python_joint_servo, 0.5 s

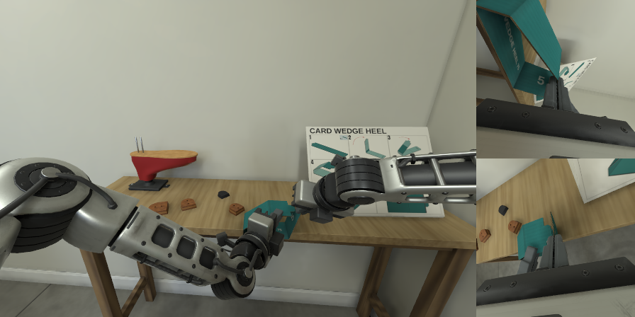R joints 125 54 -125 119 62 -54 -87, 524 -214 94, 69 6 -72, -18 -95 -25, 1. L joints 101 -1 -128 95 -17 -60 -135, 532 -155 76, 78 -62 0, -1 -1 100, 1. Torso joints 237. Base. Camera 133 -10 373, 94 -10 -32, -10 -99 0
right.servo_j([2.181, 0.934, -2.184, 2.079, 1.081, -0.944, -1.522])
right.gripper.move(0.001)
left.servo_j([1.760, -0.017, -2.238, 1.657, -0.304, -1.042, -2.351])
left.gripper.move(0.001)
torso.move(0.237)
base.move(0.000, 0.000, 0.000)

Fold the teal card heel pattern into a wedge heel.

right.servo_j([2.188, 0.798, -2.181, 2.042, 1.111, -1.059, -1.529])
right.gripper.move(0.000)
left.servo_j([1.761, -0.013, -2.240, 1.660, -0.307, -1.038, -2.349])
left.gripper.move(0.000)
